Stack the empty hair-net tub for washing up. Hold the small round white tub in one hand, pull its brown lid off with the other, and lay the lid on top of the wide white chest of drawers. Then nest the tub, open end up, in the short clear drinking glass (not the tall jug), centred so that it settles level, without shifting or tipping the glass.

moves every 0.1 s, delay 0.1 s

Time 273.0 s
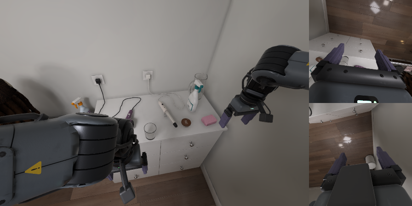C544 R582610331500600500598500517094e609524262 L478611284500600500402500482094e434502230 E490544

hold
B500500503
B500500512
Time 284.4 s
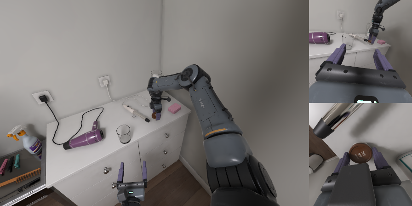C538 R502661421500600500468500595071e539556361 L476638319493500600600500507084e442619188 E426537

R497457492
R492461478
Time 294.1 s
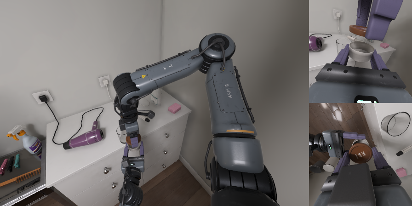C538 R474624341500600500468500595071e545531350 L474638344493500600600500507062e452619206 E426537

R506501518
R510502531e513505503
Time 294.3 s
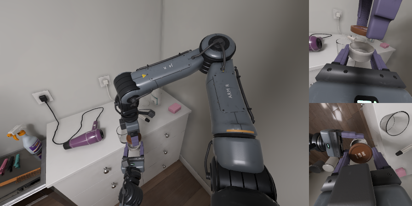C538 R476624344500600500467500595071e546532351 L474638344493500600600500507062e452619206 E426537

R513503542e515506504
R515503548e514508504
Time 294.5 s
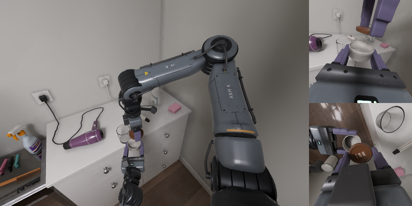C538 R478625353500600499467501595071e549533351 L474638344493500600600500507062e452619206 E426537

R516503550e512507503
R516503549e509505502
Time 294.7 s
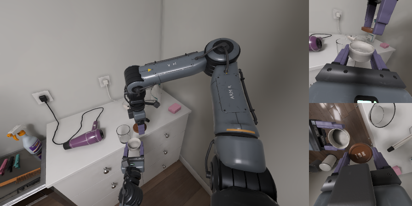C538 R483626367500600499467501595071e552535352 L474638344493500600600500507062e452619206 E426537

R515503550e505504502
R515503550501500500500e501503502
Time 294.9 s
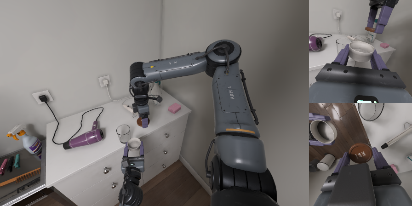C538 R485626375500600499467501595071e553536353 L474638344493500600600500507062e452619206 E426537

R516503550e497502502
R516503550e493503502
